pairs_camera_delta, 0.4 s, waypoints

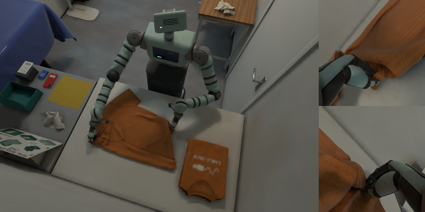R -465 243 1311, -12 72 68, -28 63 -72, 6, tips 13 30 105, 18 49 105, 3 49 105. L 101 148 1364, -2 42 91, 31 -86 41, 0, tips 12 -33 105, 17 -46 106, 2 -41 106. Base. Camera 1315, 1 -42 -91

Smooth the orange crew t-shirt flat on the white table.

R: position x=-12 y=-2 z=+3 rotation rx=-1.2 ry=+0.3 rz=+1.4 grip=+1 thumb thumb_x=+0 thumb_y=+1 thumb_z=-1 index index_x=+0 index_y=+0 index_z=+0 middle middle_x=+0 middle_y=+0 middle_z=+0 | L: position x=+0 y=+1 z=+2 rotation rx=+0.1 ry=+0.1 rz=-0.1 thumb thumb_x=+4 thumb_y=-30 thumb_z=-15 index index_x=-1 index_y=+19 index_z=-9 middle middle_x=+3 middle_y=+10 middle_z=-6 | base forward=+0 left=+0 turn_left=+0.0
